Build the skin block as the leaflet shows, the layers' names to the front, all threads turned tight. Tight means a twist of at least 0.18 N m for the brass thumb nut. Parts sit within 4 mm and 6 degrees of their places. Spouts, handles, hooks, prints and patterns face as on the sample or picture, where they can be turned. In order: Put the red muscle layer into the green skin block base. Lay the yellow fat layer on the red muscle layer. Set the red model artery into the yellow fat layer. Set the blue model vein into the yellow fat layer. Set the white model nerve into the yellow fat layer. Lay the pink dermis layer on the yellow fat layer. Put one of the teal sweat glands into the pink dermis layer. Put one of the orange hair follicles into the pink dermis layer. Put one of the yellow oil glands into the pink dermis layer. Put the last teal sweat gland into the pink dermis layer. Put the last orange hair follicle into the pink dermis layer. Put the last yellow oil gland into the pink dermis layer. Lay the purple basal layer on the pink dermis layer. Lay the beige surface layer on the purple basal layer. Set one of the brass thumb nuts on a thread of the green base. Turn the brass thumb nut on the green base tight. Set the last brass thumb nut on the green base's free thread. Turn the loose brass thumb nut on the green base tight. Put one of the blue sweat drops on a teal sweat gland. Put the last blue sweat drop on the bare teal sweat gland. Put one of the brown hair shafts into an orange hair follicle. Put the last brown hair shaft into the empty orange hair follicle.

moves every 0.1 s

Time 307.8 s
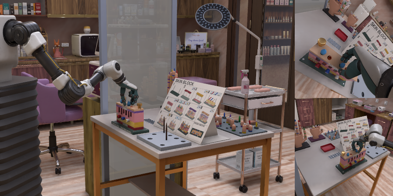C511 R474612787500600500584500554028t515525624i524568625m506568625r490542560l478540555e411582707

R499494500r500500504l500500503
R498484500r500500502l500500502
R499475500r500500502
R500470500
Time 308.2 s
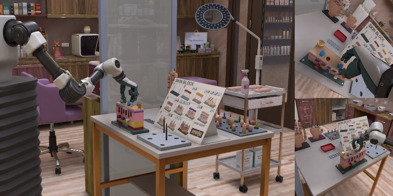C511 R474607787501600500584499554027t515526624i523567625m506568625r490541564l478539559e413581707

R506476498t500505500i500496500m500495500r500499502l501500501
R514485495
R525498491t500505500i500496500
R536506488t500503499i500499499
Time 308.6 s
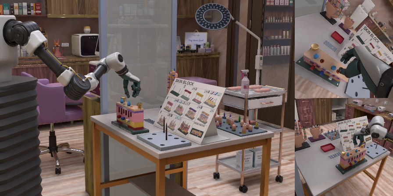C511 R480601785500600500584500554018t515530624i523564625m506563625r490540566l479539559e419575705

R543511484t500499500i500501500
R546512481t500503499i500499500m500498499r500500499
R544512477t501507499i500496500m500496499r500500497l500500498
R542512473t501510497i499494499m500495498l501500497
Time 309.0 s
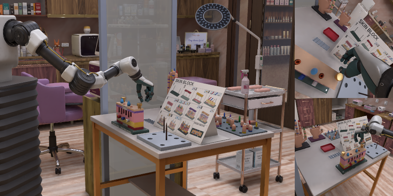C511 R498606777500600500584500554013t515534623i523562625m506561624r490540565l479539559e424569703

R537513467t500497501i500501501m500501501r500500501l500500501
R534512463t499494502i500502501l500500502
R530512460
R527511460
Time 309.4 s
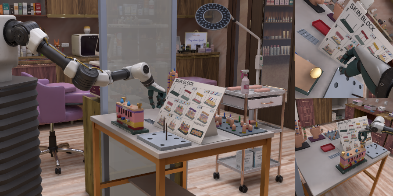C511 R511612765500600500584500554014t515532624i523562626m506562625r490540566l478539559e428563699

R522509464499501500500
R516507472
R509504484
R503501493
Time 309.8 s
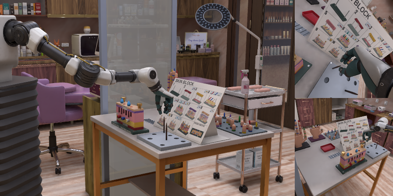C511 R520616751500600500585501553016t515531625i523562626m506562625r490540566l478539560e430560697

hold
hold
hold
hold
R499506500
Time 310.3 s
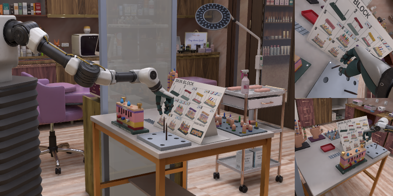C511 R520616751500600499585500553016t515531625i523562626m506562625r490540566l478539560e430559697

R499515500501499500500
R498521500
R498520500t500507500i500495500m500495500
R498516500
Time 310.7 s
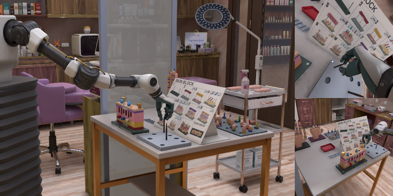C511 R520625751500600500584500554010t515534625i523560626m506560625r490540566l478539560e429563701

R498511500t500507500i500494500m500495500
R498505500t500506500i500494500m500495500
Rt500506500i500494500m500495500
Ri500495500m500494500
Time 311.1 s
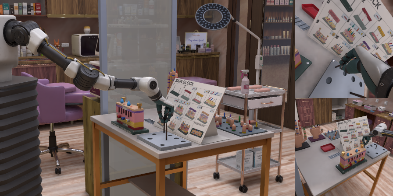C511 R520627751500600500584500554000t515540625i524554626m506554626r490540566l478539560e428564703

Rt500503499i500499499m500500499
Ri500499499r500500499l501500499
Ri500500499
Ri500501500
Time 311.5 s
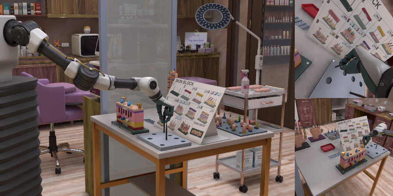C511 R520627751500600500584500554000t514540625i523550626m506555625r490540565l479539559e428564703

R498492500
R498481500
R497471502
R494467506i501503500r500500499l500500499
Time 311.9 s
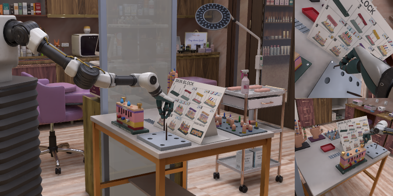C511 R520620751500600500584500554000t514540625i523550625m506555625r490540565l479539559e429562700

R488468516
R480472529
R472475540
R468476545
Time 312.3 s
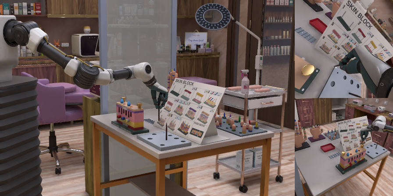C511 R512610763500600500584500554000t514540625i523550625m506555625r490540564l479539558e429561698

R466475545
R464475544500500500500
R462475540
R458475537
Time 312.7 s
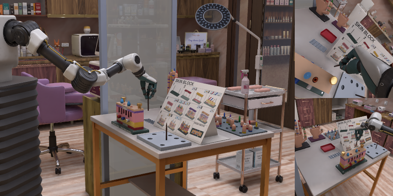C511 R500601779500600500584500554000t514540625i523550625m506555625r490540564l479539558e426568706

R455475532
R452475529
R451475526
R451476525
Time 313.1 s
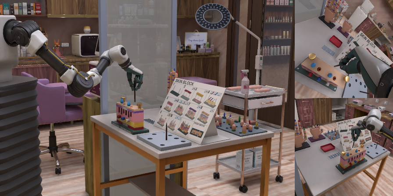C511 R479591792500600500584499554000t514540625i523550626m506555625r490540564l479539558e420575715

R456479521
R465483516
R478489509
R490494504
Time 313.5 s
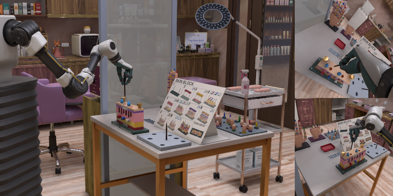C511 R467585798500600500584500554000t514540625i523550626m506555625r490540564l479539558e412580726

hold
hold
hold
R498505500499500500500
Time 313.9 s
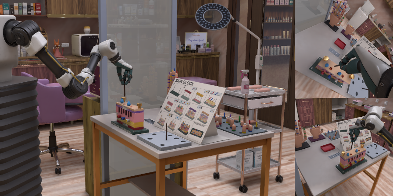C511 R468586798500600500584500554000t514540625i523550626m506555625r490540564l479539558e412580727

R498513501497500501500
R498518501496500501500
R499517500496500501500
R499515499
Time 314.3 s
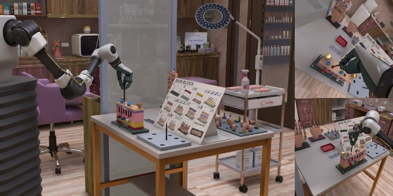C511 R467593798498600495584504554000t514540625i523550626m506555625r490540564l479539558e409582728

R499512500
R499509500
R499507500
hold
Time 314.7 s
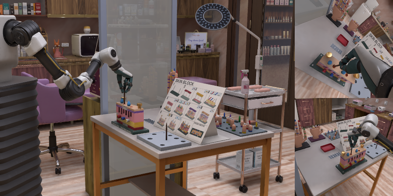C511 R467597798498600495584504554000t514540625i523550626m506555625r490540564l479539558e408583728

hold
R499499499499500500500
hold
hold
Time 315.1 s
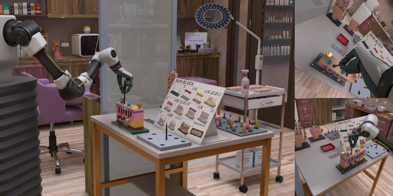C511 R468597798498600494584505554000t514540625i523550626m506555625r490540564l479539558e408583728

R498503500
R498509500
R498512500
R499511500t501502499
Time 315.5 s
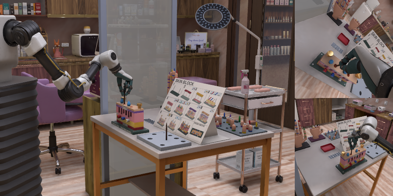C511 R467601798498600494584505554000t514540625i523550626m506555625r490540564l479539558e406584727

R499507500t500501500i500501500
R499503500t500499500m500501500
Rt500497500i500506501m500504500
Rt500495500i501508502m500506500
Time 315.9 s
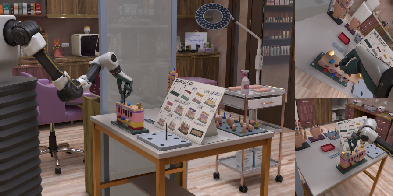C511 R467603798498600494584505554001t514538625i523549625m506558625r490540564l479539558e406585727

Rt501492500i501513502m500511500r500500501l500500501
Ri501514500m500509500
Ri501512500m500504500l500500501
Ri501508499m500497500r500500501
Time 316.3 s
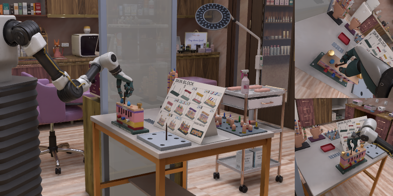C511 R467603798498600494584505554018t515531625i524563626m506567625r490540565l478539559e406585727

Ri500501499
Rt500500499
R499494499i500498499
R498485499m500499500
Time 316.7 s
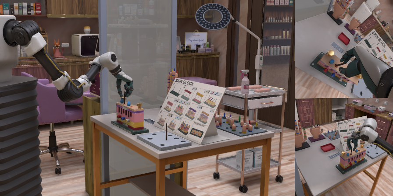C511 R468602798498600494584505554016t515531624i524562625m506563625r490540566l478539559e406585727

R499475500
R499469500
R500470498500501500500l500500501
R503478493500503500500
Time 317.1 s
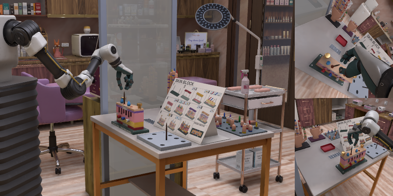C511 R468592798498600494584505554016t515531624i524562625m506562625r490540566l478539559e409582729

R509489485500507500500
R516500475501512500500
R521508467501516499500
R525512462501518499500
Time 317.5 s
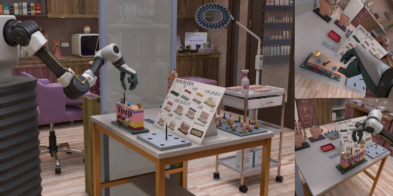C511 R474592789498600495591504541016t515531624i524562625m506562625r490540566l478539560e414579720

R527513460501519499500
R527512459500519500500
R527512459500520500500
R527512459500520499500
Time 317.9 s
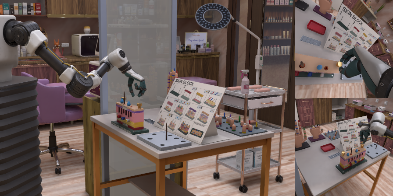C511 R486598771497600497599503512016t515531624i524562625m506562625r490540566l478539560e421573705

R527512460501520499500
R527513459501519499500
R527512459500519499500
R527512459500520499500
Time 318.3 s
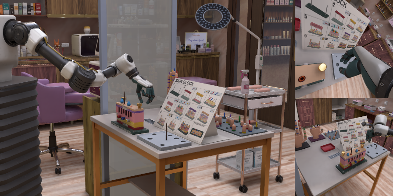C511 R497604754497600499599502485016t515531624i524562625m506562625r490540566l478539560e425565694

R526512460500520499500
R527513460500519498500
R527513460500519499500
R527512460500520499500
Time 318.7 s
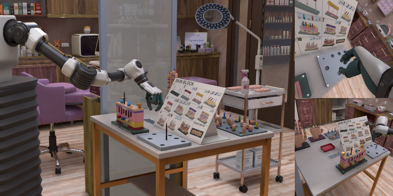C511 R509610738498600500591502459016t515531624i524562625m506562625r490540566l478539560e427561691

R527511460500520499500
R525512462499519498500
R523511465499517498500
R518508472499514499500
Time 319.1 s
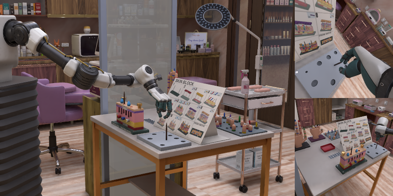C511 R518614724500600500579500439016t515531624i524562625m506562625r490540566l478539560e428562696

R512504481500509499500
R504501491
hold
R498498500
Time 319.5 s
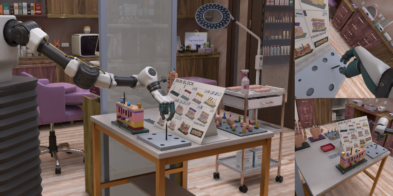C511 R522616719500600500574500433016t515531624i524562625m506562625r490540566l478539560e429562699

hold
hold
R498507501500501500500
R498515501
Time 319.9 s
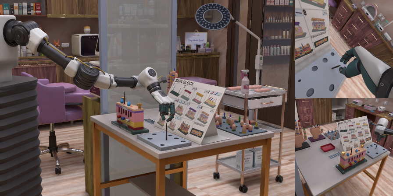C511 R522618719500600500573500432016t515531624i524562625m506562625r490540566l478539560e429562700

R498521501
R499519500t500504500i500495500m500495500
R498516500
R498511500i500495500m500495500
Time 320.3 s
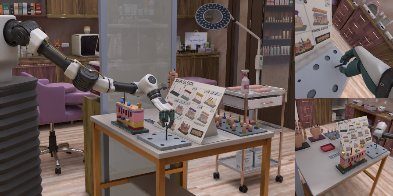C511 R522626719500600500573500432009t515534624i524558625m506558625r490540566l478539560e427566706

R498505500500500500500t500503500i500495500m500495500
Rt500503500i500495500m500495500
Rt500503500i500495500m500495500
Rt500504500i500496500m500496500
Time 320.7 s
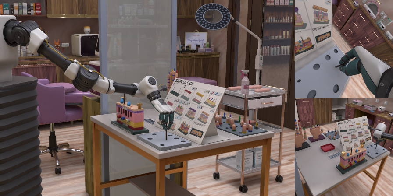C511 R522627719500600500573500432001t515537624i524553626m506553625r490540566l478539560e427566707

Rt500504500
Rt500500499i499499499m500500499l501500499
Rt500499499r500500499
hold
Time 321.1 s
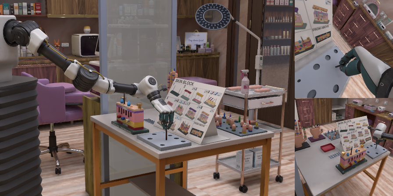C511 R522627719500600500573500432000t515537624i524552625m506552625r490540566l479539559e427566707

Rt500501500l500500499
R498497499
hold
Rm500499500r500501499
hold
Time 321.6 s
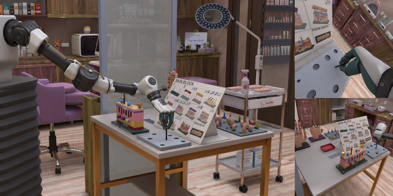C511 R522627719500600500573500432000t515537624i524552625m506552625r490540565l479539558e427566707

hold
R498488500
R498477500
R497466501
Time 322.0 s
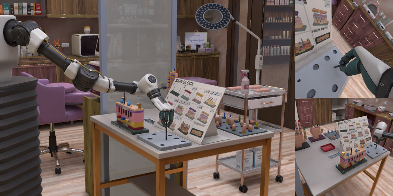C511 R522624719500600500573500432000t515537624i524552625m506551625r490541564l479539558e428565704

R496462503500499500500
R490462511500495500500
R483465520500492500500
R475470531500488500500
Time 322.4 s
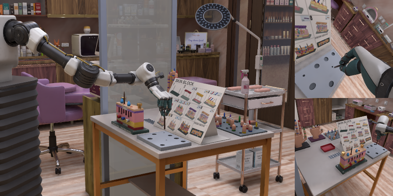C511 R518610723500600500577500436000t515537624i524552625m506551625r490541564l479539558e430559694

R471475537500486501500
R469477541500485501500
R469478541500485501500
R469478542500485500500
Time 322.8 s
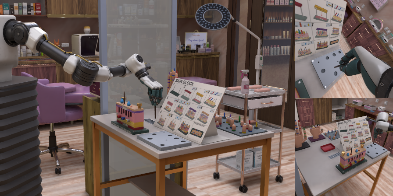C511 R507601739500600499588500453000t515537624i524552625m506551625r490541564l479539558e430557690

R469478541500484500500
R469478542500484500500
R470477542500484500500
R469478542500485501500
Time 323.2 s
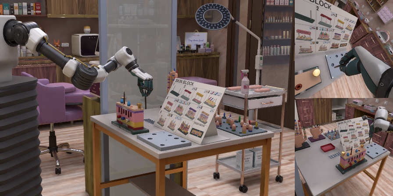C511 R495592755501600499596499473000t515537624i524552625m506551625r490541564l479539558e427563696

R469478541500485501500
R469479541501485500500
R471479540501485500500
R475483534500487500500
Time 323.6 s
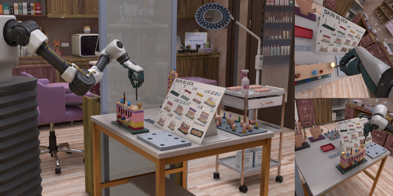C511 R484584772500600500600500493000t515537624i524552625m506551625r490541564l479539558e422572710

R480489527500490500500
R486501517500494500500
R492509509500497500500
R496510503
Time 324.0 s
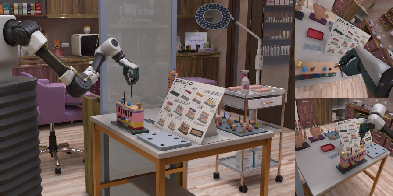C511 R478584780500600499600500504000t515537624i524552625m506551625r490541564l479539558e417577719

hold
hold
hold
R498505500
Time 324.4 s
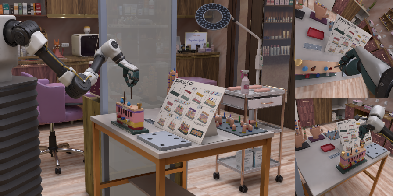C511 R478585780500600499600500504000t515537624i524552625m506551625r490541564l479539558e417578720

R498513501
R498518501
R498518501
R498515500
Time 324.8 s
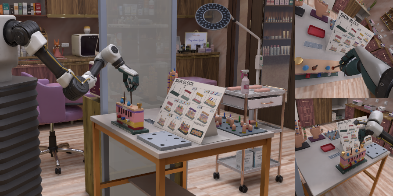C511 R477593780500600499600500504000t515537624i524552625m506551625r490541564l479539558e414580718

R499512500
R499509500
R498507500
R498504500
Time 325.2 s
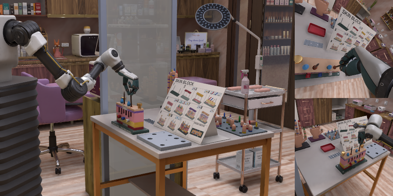C511 R477597780500600499600500504000t515537624i524552625m506551625r490541564l479539558e412581718

hold
hold
hold
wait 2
R499488500
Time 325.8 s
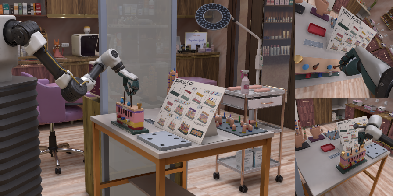C511 R477597780500600499600500504000t515537624i524552625m506551625r490541564l479539558e412581717

R499478500
R499472500
R498475500
R499483500
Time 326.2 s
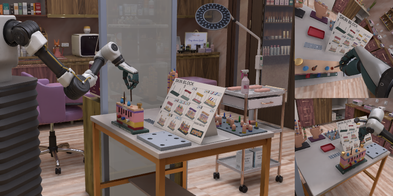C511 R477588780500600500600500504000t515537624i524552625m506551625r490541564l479539558e415579719

hold
hold
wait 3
R498499501
hold
